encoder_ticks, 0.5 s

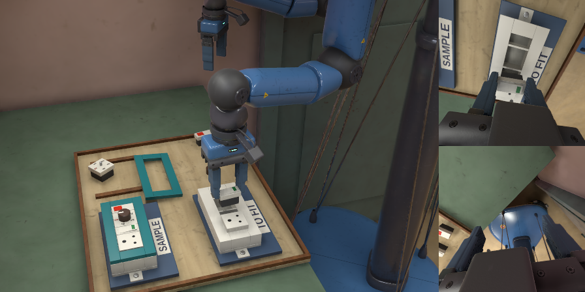R joints -29 14 95 0 -109 29, 461 -4 157, 0 0 -100, 0 -100 0, 94. L joints 60 -3 109 0 -106 -109, 249 502 117, 0 -1 -100, -76 -65 0, 44. Torso joints 749. Base. Camera -25 1311 775, 28 -79 -55, -94 -34 0
1718,2208,3132,2048,805,2378,94,2727,2013,3288,2052,840,805,44,749,0,0,2048

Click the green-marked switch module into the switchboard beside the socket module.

1717,2208,3132,2048,805,2379,94,2734,2009,3250,2048,884,749,34,749,0,0,2048
